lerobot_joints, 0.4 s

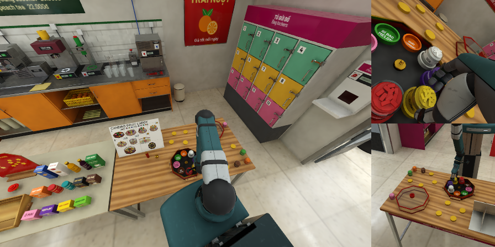R joints 23 81 124 -62 0, 376 -120 67, 0 0 -100, 92 -40 0, 49, tips 15 13 124, 21 78 125, 4 76 125. Torso joints 935. Base. Head -25 48. Camera 12 140 1066, 61 -28 -74, -42 -91 0
{"j1.pos": 23.4, "j2.pos": 81.4, "j3.pos": 123.7, "j4.pos": -62.0, "j5.pos": 0.1, "grip.pos": 51, "thumb_x.pos": 15.2, "thumb_y.pos": 12.8, "thumb_z.pos": 124.1, "index_x.pos": 21.0, "index_y.pos": 77.8, "index_z.pos": 125.2, "middle_x.pos": 3.9, "middle_y.pos": 75.9, "middle_z.pos": 125.3, "t1.pos": 935.3, "forward.pos": 0.0, "left.pos": 0.0, "turn_left.pos": 0.0, "pan.pos": -24.8, "tilt.pos": 47.8}

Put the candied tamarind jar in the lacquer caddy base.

{"j1.pos": 31.5, "j2.pos": 75.4, "j3.pos": 128.5, "j4.pos": -60.9, "j5.pos": -0.1, "grip.pos": 58, "thumb_x.pos": 15.1, "thumb_y.pos": 11.1, "thumb_z.pos": 124.2, "index_x.pos": 21.0, "index_y.pos": 82.9, "index_z.pos": 125.3, "middle_x.pos": 4.4, "middle_y.pos": 82.4, "middle_z.pos": 125.3, "t1.pos": 935.3, "forward.pos": 0.0, "left.pos": 0.0, "turn_left.pos": 0.0, "pan.pos": -24.8, "tilt.pos": 47.8}
